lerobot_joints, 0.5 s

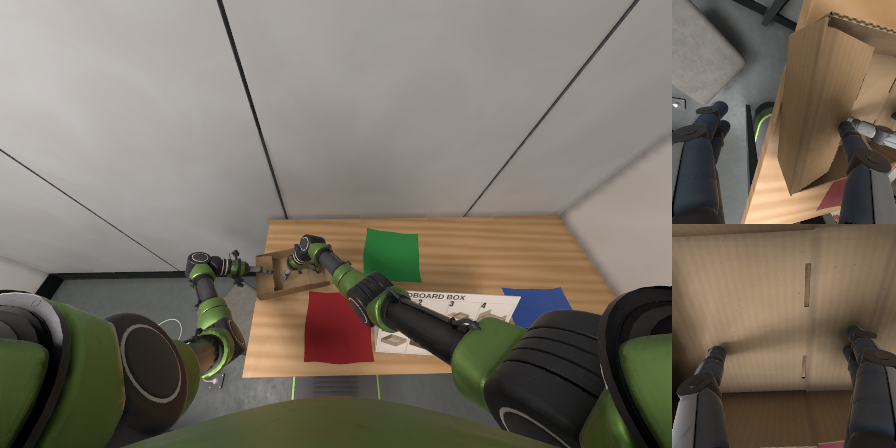R joints -36 30 36 44 -60 89, 483 150 16, 0 -1 -100, 27 -96 1, 126, tips 0 -75 146, 12 74 147, -12 74 147. L joints 37 11 66 52 -102 65, 454 347 46, 7 -30 -95, 21 -93 31, 123, tips 0 71 147, 12 -69 148, -12 -69 148. Torso joints 752. Base. Camera 101 0 967, 56 0 -83, -1 -100 0
{"right_j1.pos": -35.7, "right_j2.pos": 30.2, "right_j3.pos": 36.5, "right_j4.pos": 44.1, "right_j5.pos": -59.6, "right_j6.pos": 89.4, "right_grip.pos": 100, "right_thumb_x.pos": 0.0, "right_thumb_y.pos": -75.1, "right_thumb_z.pos": 145.7, "right_index_x.pos": 11.5, "right_index_y.pos": 73.9, "right_index_z.pos": 146.8, "right_middle_x.pos": -11.5, "right_middle_y.pos": 73.9, "right_middle_z.pos": 146.8, "left_j1.pos": 36.8, "left_j2.pos": 10.7, "left_j3.pos": 65.7, "left_j4.pos": 52.3, "left_j5.pos": -102.2, "left_j6.pos": 65.4, "left_grip.pos": 98, "left_thumb_x.pos": 0.0, "left_thumb_y.pos": 71.2, "left_thumb_z.pos": 146.8, "left_index_x.pos": 11.5, "left_index_y.pos": -68.8, "left_index_z.pos": 148.2, "left_middle_x.pos": -11.5, "left_middle_y.pos": -68.9, "left_middle_z.pos": 148.3, "t1.pos": 752.4, "forward.pos": 0.0, "left.pos": 0.0, "turn_left.pos": 0.0}

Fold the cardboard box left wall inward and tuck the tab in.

{"right_j1.pos": -35.8, "right_j2.pos": 31.1, "right_j3.pos": 32.9, "right_j4.pos": 44.8, "right_j5.pos": -57.9, "right_j6.pos": 87.8, "right_grip.pos": 93, "right_thumb_x.pos": 0.0, "right_thumb_y.pos": -70.3, "right_thumb_z.pos": 147.3, "right_index_x.pos": 11.5, "right_index_y.pos": 69.2, "right_index_z.pos": 148.5, "right_middle_x.pos": -11.5, "right_middle_y.pos": 67.1, "right_middle_z.pos": 148.8, "left_j1.pos": 34.6, "left_j2.pos": 9.1, "left_j3.pos": 69.0, "left_j4.pos": 50.0, "left_j5.pos": -100.2, "left_j6.pos": 67.5, "left_grip.pos": 96, "left_thumb_x.pos": 0.0, "left_thumb_y.pos": 68.3, "left_thumb_z.pos": 148.0, "left_index_x.pos": 11.5, "left_index_y.pos": -68.7, "left_index_z.pos": 148.3, "left_middle_x.pos": -11.5, "left_middle_y.pos": -68.8, "left_middle_z.pos": 148.4, "t1.pos": 751.3, "forward.pos": -0.1, "left.pos": -0.1, "turn_left.pos": 0.0}
